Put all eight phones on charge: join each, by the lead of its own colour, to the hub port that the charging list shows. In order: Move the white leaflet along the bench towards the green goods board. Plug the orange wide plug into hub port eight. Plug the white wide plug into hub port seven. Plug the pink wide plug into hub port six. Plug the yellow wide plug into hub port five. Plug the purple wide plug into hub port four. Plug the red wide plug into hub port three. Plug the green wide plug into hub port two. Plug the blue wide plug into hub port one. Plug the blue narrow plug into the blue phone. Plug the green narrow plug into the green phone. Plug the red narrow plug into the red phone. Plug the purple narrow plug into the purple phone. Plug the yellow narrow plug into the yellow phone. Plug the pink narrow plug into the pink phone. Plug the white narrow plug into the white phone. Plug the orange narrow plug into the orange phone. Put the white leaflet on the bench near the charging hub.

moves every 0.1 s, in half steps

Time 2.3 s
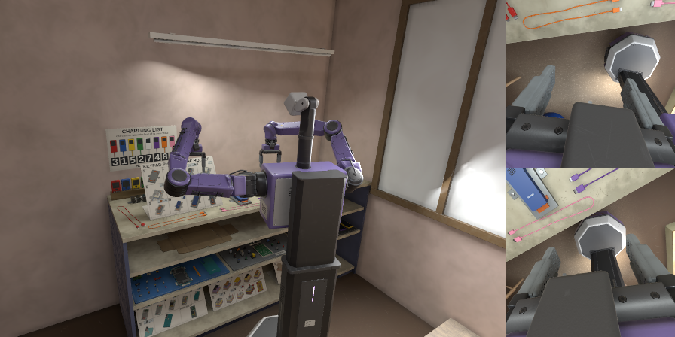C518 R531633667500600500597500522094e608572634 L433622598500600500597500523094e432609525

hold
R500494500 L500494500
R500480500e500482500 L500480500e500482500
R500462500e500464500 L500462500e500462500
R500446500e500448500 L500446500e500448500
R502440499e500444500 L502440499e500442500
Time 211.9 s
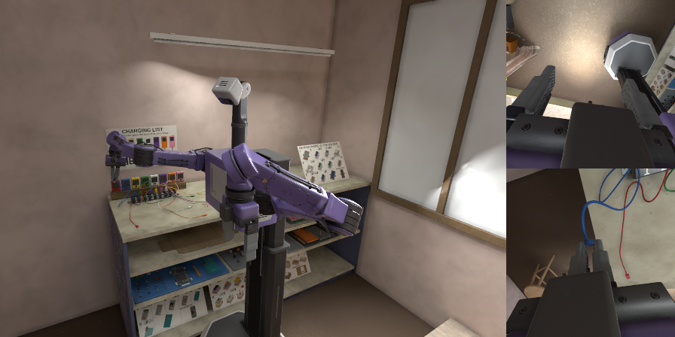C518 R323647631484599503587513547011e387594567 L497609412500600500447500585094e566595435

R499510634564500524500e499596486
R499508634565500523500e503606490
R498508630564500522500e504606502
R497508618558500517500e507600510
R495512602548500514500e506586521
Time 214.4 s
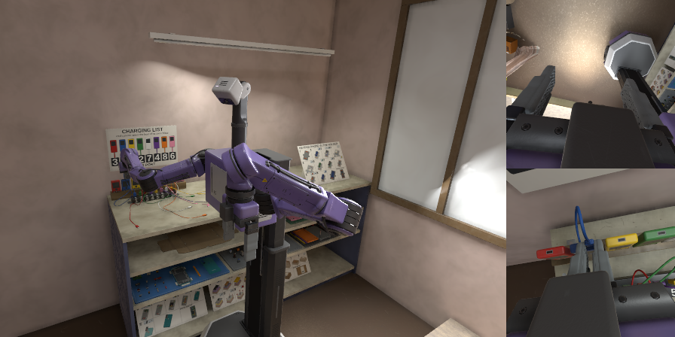C518 R319660676466577555586501551011e386627578 L497608412500600500447500585094e566595435

R484500489
R486498491
R488498494e499504506
R495500496
R501502502
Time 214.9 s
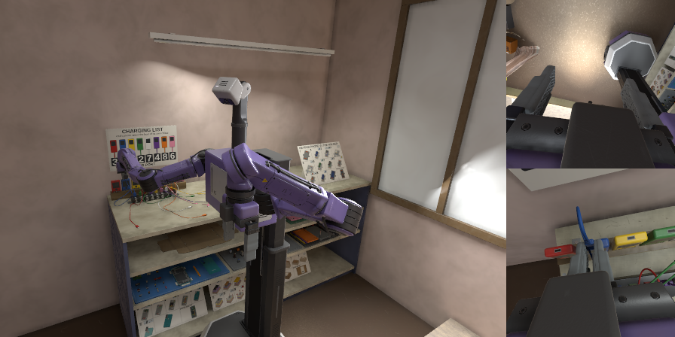C518 R316660674466577555586501551011e386628579 L497609412500600500447500585094e566595435

R505500504
hold
R503502500
R500506500
hold
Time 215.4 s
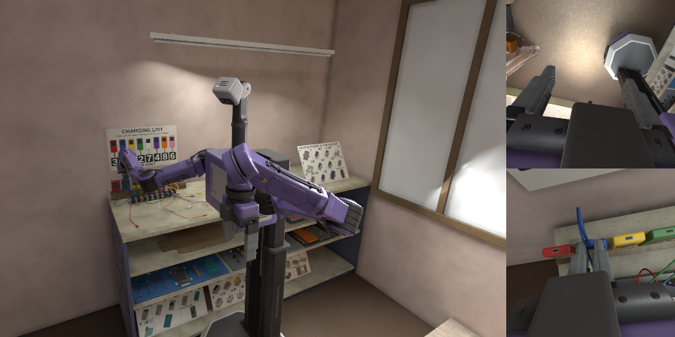C518 R317660675466576555586501552011e386628578 L497609412500600500447500585094e566595435

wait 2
R500502500
hold
R500510500499500498500
R501516502498500497500
R500522503
R500526503
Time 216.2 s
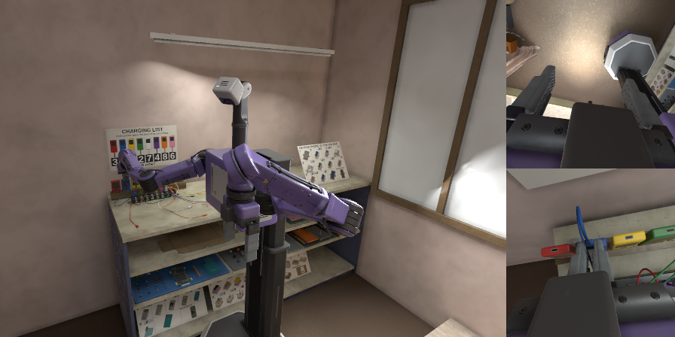C518 R317661675466576555586501552011e386628579 L498609412500600500447500585094e566595435

R498526504
R498522501
R498510501
R500502500499500498500
hold
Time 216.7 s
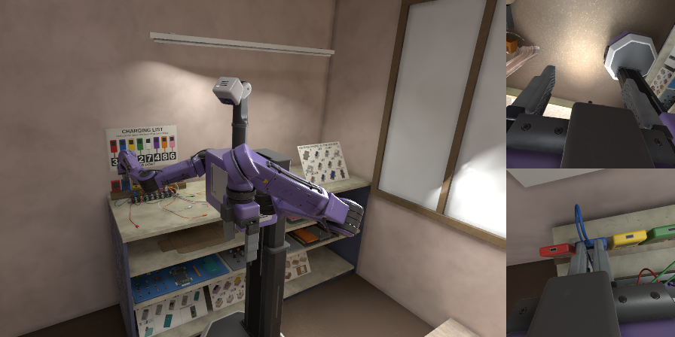C518 R317662675466576555586500552011e387628578 L497609412500600500447500585094e566595435

hold
R500500500
hold
hold
R498502501500500500510
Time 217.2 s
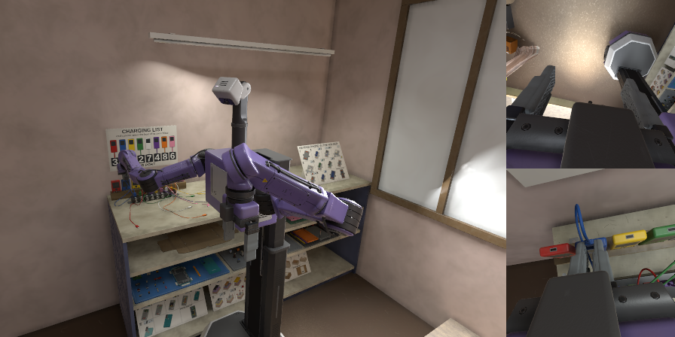C518 R317662675467577555586500552012e387628578 L497609412500600500447500585094e566595435

R500502500500500500506
R500500500
hold
R502496499
R505488494
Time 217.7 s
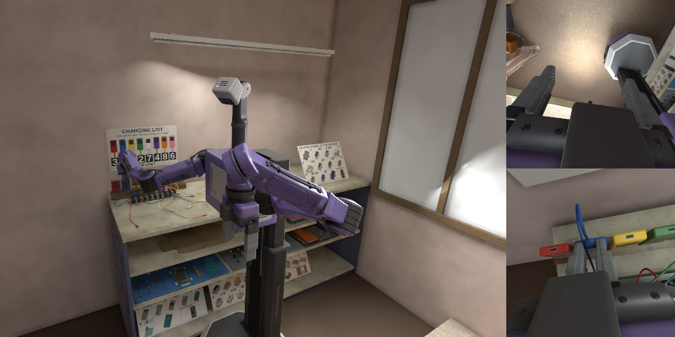C518 R317661675467577555586500552017e387628578 L497609412500600500447500585094e566595435

R509476486e502496483
R516458475e504490472
R524448469500498497500e507484462
R537454472502494489500e506482465
R551468484505490476500e505486474
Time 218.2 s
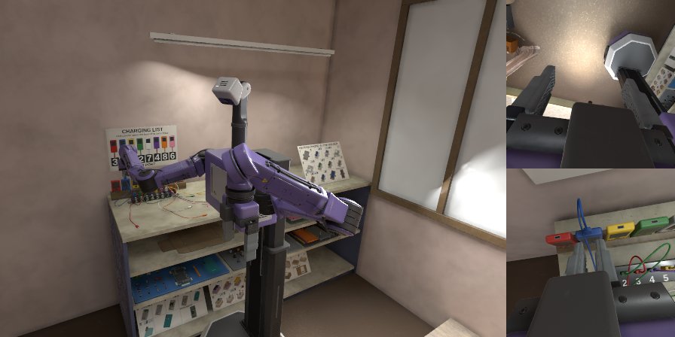C518 R322653669468577555585497553017e387625572 L497609412500600500447500585094e566595435

R574482502507484460500e503496488
R591486514509478446525e502502496
R607484522508472434500e499504506
R617480525504468429500e497504512
R622482525502466426500e496506515
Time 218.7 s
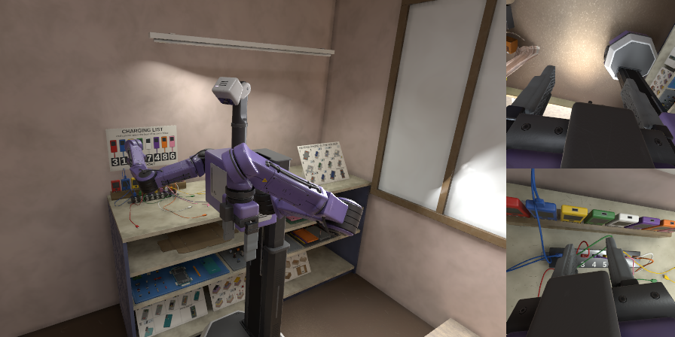C518 R343649672492583555564462567042e388625571 L497609412500600500447500585094e566595435

R624490524496466425500e497512520
R623506523493466425500e500522520
R621518524489466426500e504532525
R622526525483466425500e506538528
R624532524477466427500e510546530
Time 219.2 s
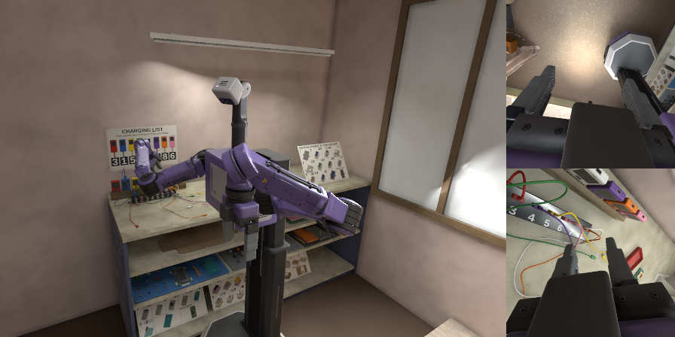C518 R370651677524582551516444582042e388630575 L497608412500600500447500585094e566595435

R623542523474466429500e513550530
R621554521471468432500e520558530
R620568522466470433500e526564531
R619576521462470433500e533568533
R614576519460474437500e534566532
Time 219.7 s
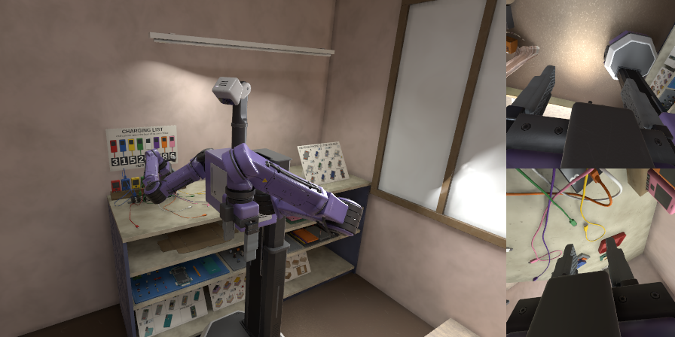C518 R393663681550575542475466591042e393643582 L497609412500600500447500585094e566595435

R606568517462476443500e536558531
R586554515468482454500e532548526
R566544510475486467500
R536542505484492482500
R517546502491498492500
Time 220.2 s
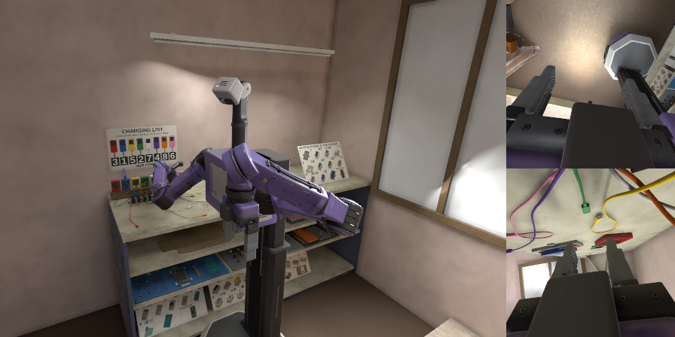C518 R412676684568565534456499590042e399653587 L497608412500600500447500585094e566595435

R504542499
R500534500
R500520500
R500510500
Re507508500
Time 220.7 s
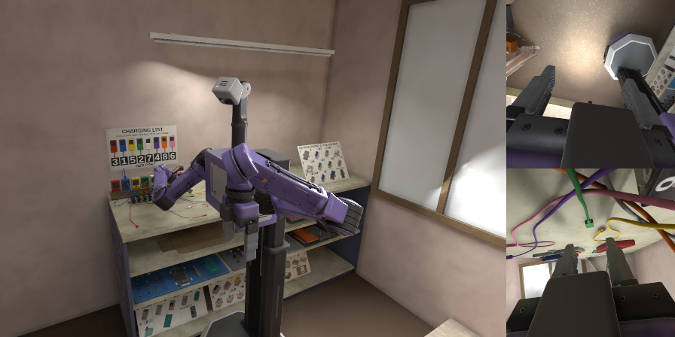C518 R412682684569564533456500590042e400654587 L497608412500600500447500585094e566595435

hold
hold
hold
R508512507500502500479
R515524514500504500500
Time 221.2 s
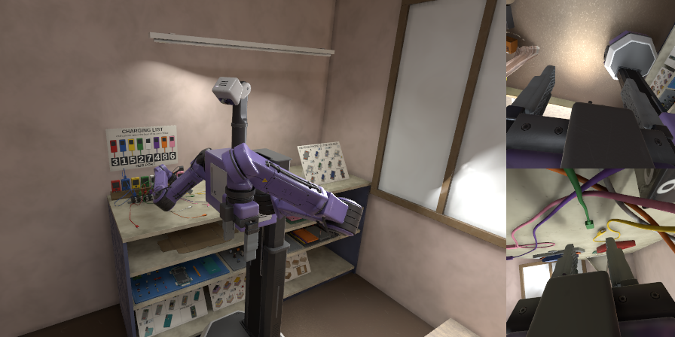C518 R412682684569564533457500590042e401655587 L497609412500600500447500585094e566595435

R519538516
R517542512500504500500
R510536507
R505524504
R501512502
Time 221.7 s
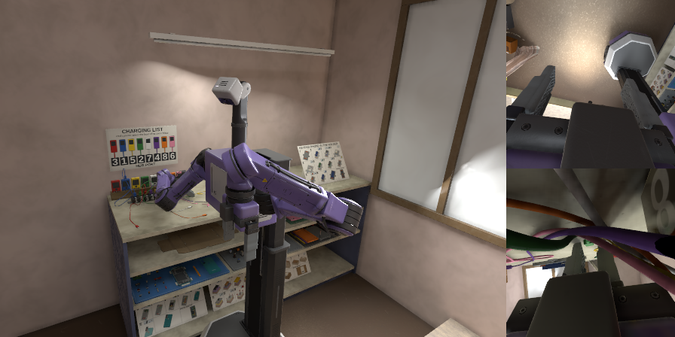C518 R415690687570564531459500591021e402657590 L497609412500600500447500585094e566595435

hold
hold
R500506500498500501479
hold
hold
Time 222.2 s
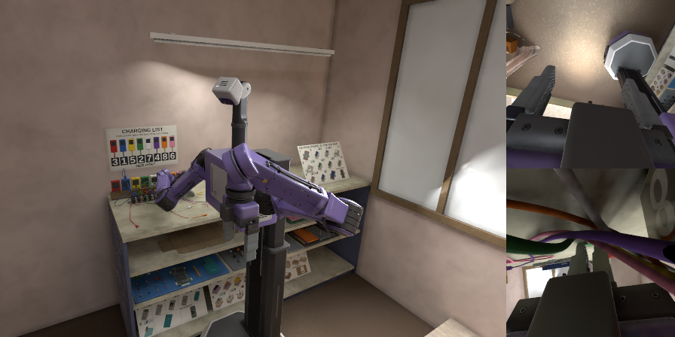C518 R415690687570564532459499591011e402657590 L497609412500600500447500585094e566595435

hold
hold
hold
R500492500e503502500
R500478500
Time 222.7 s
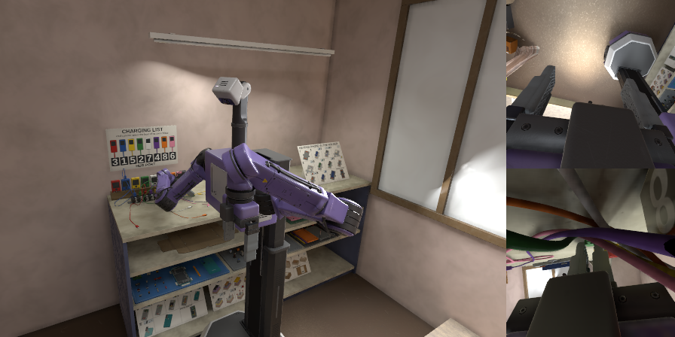C518 R415689687570565532459500591011e402657590 L497609412500600500447500585094e566595435

R500456500
R497438500501500502500
R489436498508504507500e485482496
R476442498514506515500e484480492
R458446497523512527500e479474486
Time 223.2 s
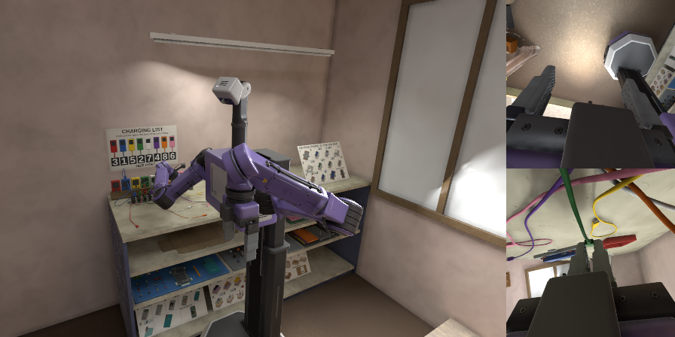C518 R413678687568566533460495592011e400654589 L497609412500600500447500585094e566595435

R440442497533516540500e471464479
R426430496539522551500e466454475
R420420493538524557500e465446474
R417416493536528561500e465440477
R417422493533528563500e469440476
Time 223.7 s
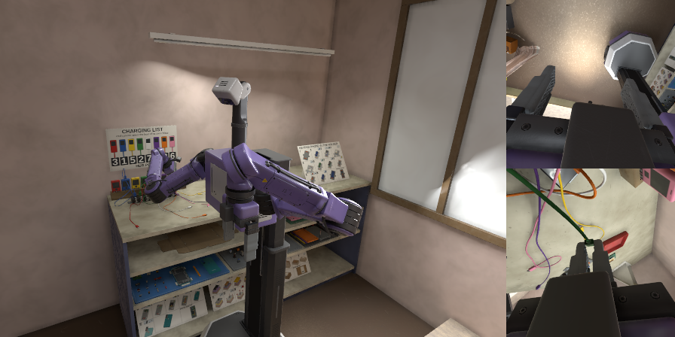C518 R396661685544578544488457589011e393644584 L497609412500600500447500585094e566595435

R415436494531530564500e475444477
R412448494527530565500e479448473
R414458492522532566500e483452475
R413462491518532567500e486454475
R413470491514532568500e489456476
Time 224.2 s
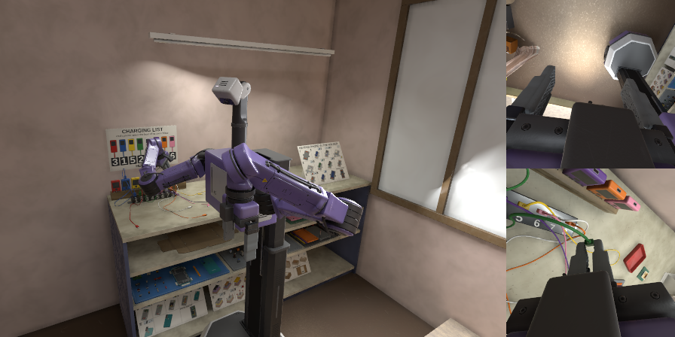C518 R379651684518584551529446579011e388632579 L497609412500600500447500585094e566595435

R413478491510532570500e493462475
R413492491506532571500e496468475
R413502491503532570500e499474473
R414510490498532570500e500480477
R416512491495530569500e501482479
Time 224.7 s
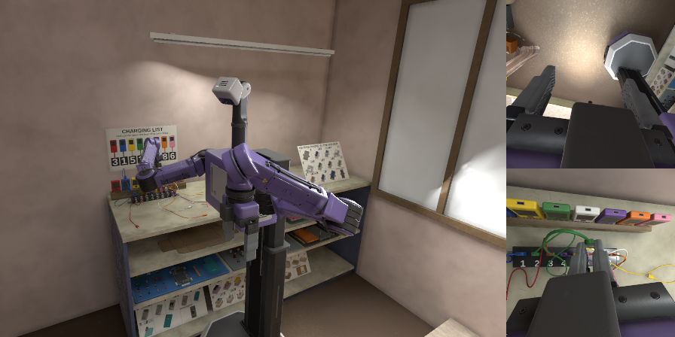C518 R358649682484582555574473562011e387625573 L497609412500600500447500585094e566595435

R422508494492526562500e500486487
R434506500491522552500e498484494
R446510511492514536500e494492509
R457520523495508524500
R465530534
